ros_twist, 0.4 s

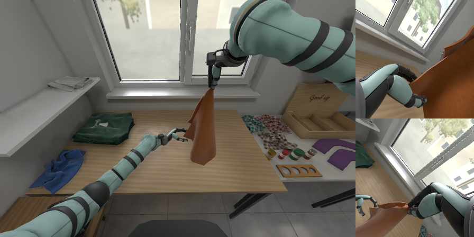R 471 -116 1351, 10 1 -99, 98 14 10, 0, tips 9 31 105, 16 42 105, 3 38 103. L 520 -49 1024, -19 -96 -18, -98 20 0, 40, tips 13 -13 104, 18 -66 105, 4 -66 105. Base. Head 0 40. Camera 86 0 1533, 75 0 -66, 0 -100 0

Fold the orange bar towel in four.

right_twist: {linear: {x: 0.000, y: 0.000, z: 0.000}, angular: {x: 0.00, y: 0.00, z: 0.00}}
right_gripper: {position: 0.000}
right_thumb: {thumb_x: 0.000, thumb_y: 0.000, thumb_z: 0.000}
right_index: {index_x: 0.000, index_y: 0.000, index_z: 0.000}
right_middle: {middle_x: 0.000, middle_y: 0.000, middle_z: 0.000}
left_twist: {linear: {x: 0.011, y: 0.001, z: 0.001}, angular: {x: 0.00, y: 0.00, z: 0.00}}
left_gripper: {position: 0.030}
left_thumb: {thumb_x: 0.000, thumb_y: -0.013, thumb_z: 0.000}
left_index: {index_x: 0.000, index_y: 0.012, index_z: 0.000}
left_middle: {middle_x: 0.000, middle_y: 0.012, middle_z: 0.000}
cmd_vel: {linear: {x: 0.000, y: 0.000}, angular: {z: 0.000}}
head: {pan: 0.00, tilt: 0.00}
